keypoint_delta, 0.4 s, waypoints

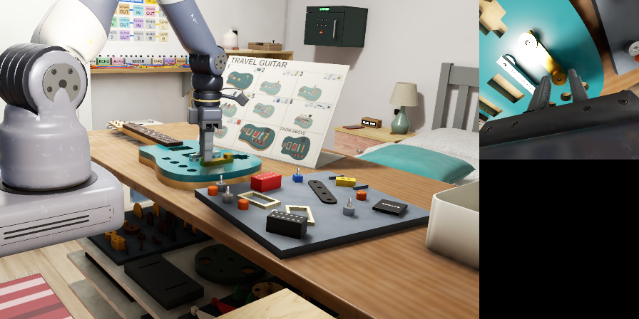R -69 288 1096, 0 100 0, 30 0 -95, 31. Base. Camera 354, 1 26 97, 100 -4 0

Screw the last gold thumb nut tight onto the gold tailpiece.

R500499501469501469533501527 B500499500
